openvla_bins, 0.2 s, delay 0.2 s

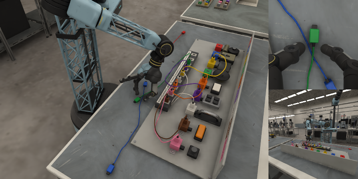R 38 25 1051, -33 81 49, -73 -54 41, 31, tips 0 -28 176, 30 125 157, 0 25 178, -30 125 157. Base. Camera 773, 0 -72 -69

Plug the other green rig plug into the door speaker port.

122 131 126 120 133 123 51 128 128 128 128 128 128 128 128 128 128 128 128 128 128 128
